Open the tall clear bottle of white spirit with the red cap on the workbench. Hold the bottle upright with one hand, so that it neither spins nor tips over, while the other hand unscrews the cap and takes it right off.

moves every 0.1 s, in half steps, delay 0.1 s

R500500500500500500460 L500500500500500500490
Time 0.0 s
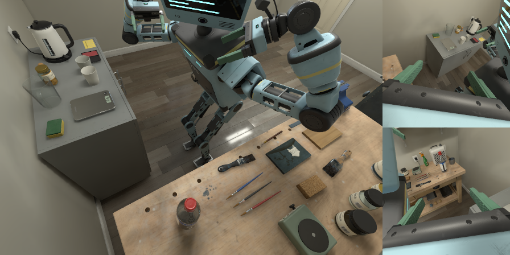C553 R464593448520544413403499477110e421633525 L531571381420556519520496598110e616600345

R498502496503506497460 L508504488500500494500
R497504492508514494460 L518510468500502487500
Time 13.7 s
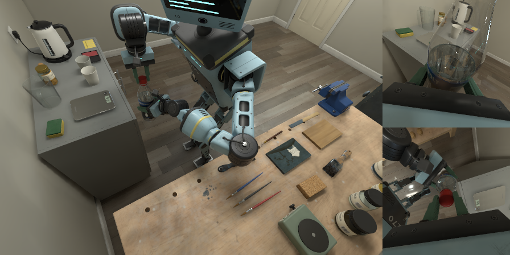C553 R460622401501600500419501441033e441592471 L455657403423542547553501585072e556632327

R500500500499394502500e501488508
R500498500499392502500
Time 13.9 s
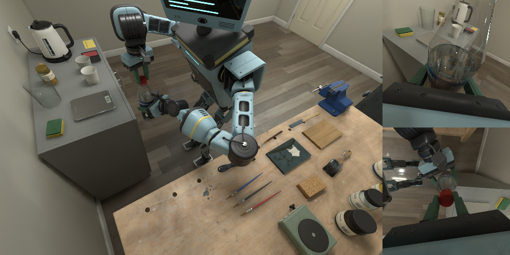C553 R460622401501600500449501414033e441591472 L455657403423542548553500585072e557632327

R500500500499390502500
R498500499499392502500e500496503
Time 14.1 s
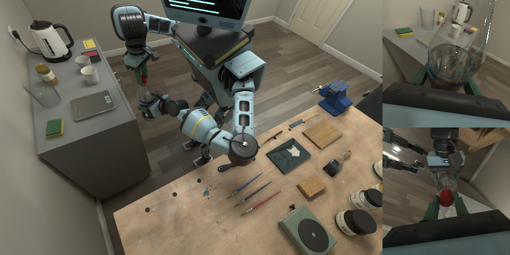C553 R460622401500600500477500403033e441591472 L455657403423542548553500585072e557632327

R498500499499392502500
R500498500499390502500
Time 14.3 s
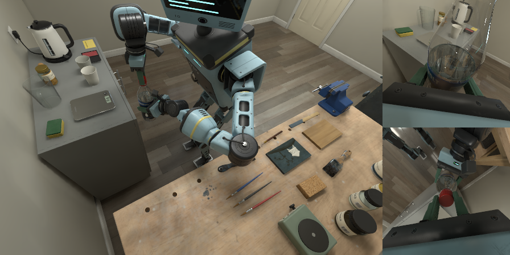C553 R460622400500600500517500402033e441591472 L455657403423542548553500585072e557632327

R500500500499390502500e498506499
R500500500499392502500e501488508
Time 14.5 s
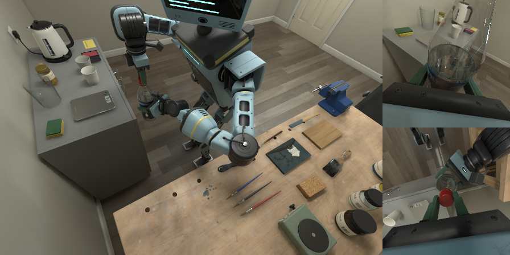C553 R460622401500600500556500417033e441592471 L455657403423542548553499585072e557632327

R500500500499406502500e503480508
R501498498500426500500e506478508
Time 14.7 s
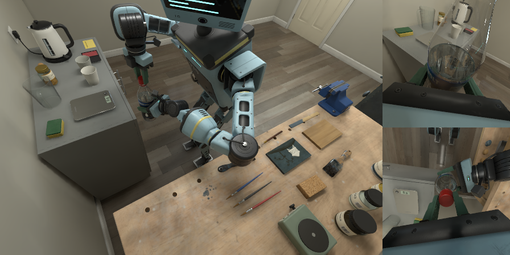C553 R460622401500600500587500451033e441590472 L455658403423542548553499585072e557632327

R501494498500452500500e509472508
R500486500
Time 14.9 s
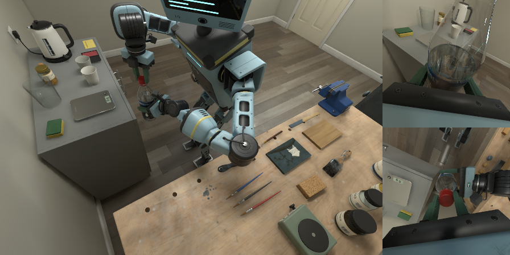C553 R460622401501600500594500466033e441589473 L455657403423541548553499585072e557632327

R500476500499496502500e510478504
R502464501e513478500
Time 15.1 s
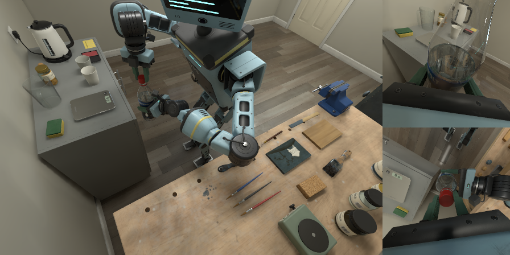C553 R460620400500600500596500471033e442586473 L455657403423541548553500585072e557632327

R502468501500500500500e511482499
R502484501 L500500500497498500500
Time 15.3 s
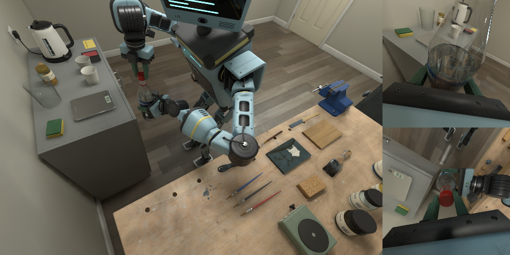C553 R460616401500600500596500471033e444584473 L455657403423541548553500585072e557632327

R500496500
L500498500
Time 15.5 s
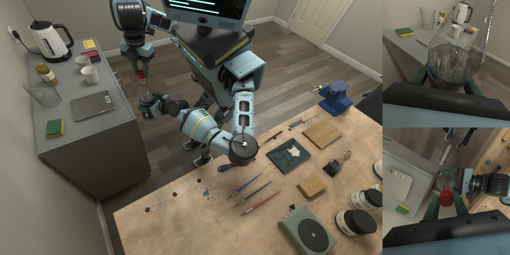C553 R460615401500600500596500471033e444582473 L455658403422542547552501585072e557632327

hold
R496498502 L502496491
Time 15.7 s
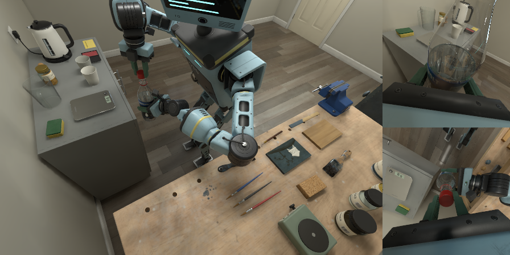C553 R460615401500600500596500471033e444582473 L455657403422542547552501585072e557632327

R483492504500502500500 L504494480502496501500
R469494508500504500500 L508490460503492500500
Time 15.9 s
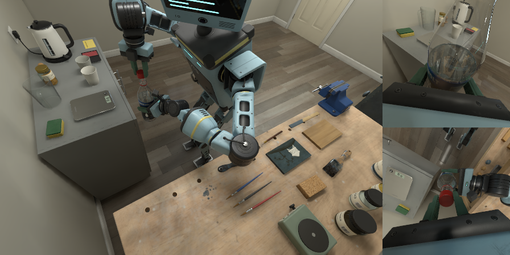C553 R458614401500600500595500470033e444582474 L455657401422542546551501586072e558632327

R455504512500504500500 L514488441501490498500
R443516514500506500500 L520486419500488500500e566466497
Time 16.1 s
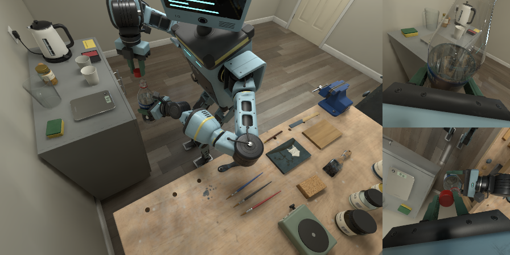C553 R455614402500600500595500469033e444582474 L456656397421542544549500587072e561631326

R435528517500506500500 L527486404499486502500e578462501
R433540516500504500500 L532484396499486502500
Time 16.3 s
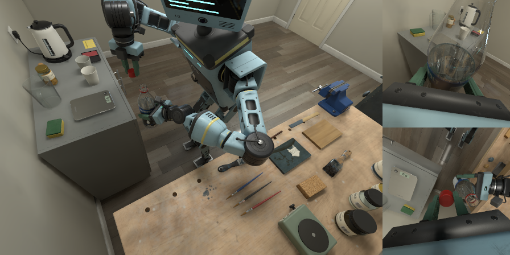C553 R448617403500600500594500467033e441584476 L459655387419542540545500590072e568628326

R436548516500504500500 L535486395500486500500
R440552514 L536488394500486500500
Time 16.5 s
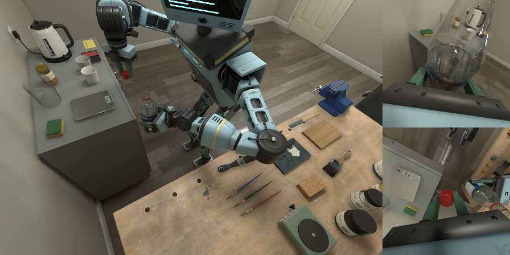C553 R441622405501600500594499466033e438587479 L463653376417542536540500592072e577624326

R444558513500504500500 L539492397500486500500
R450564512 L542492396500486500500
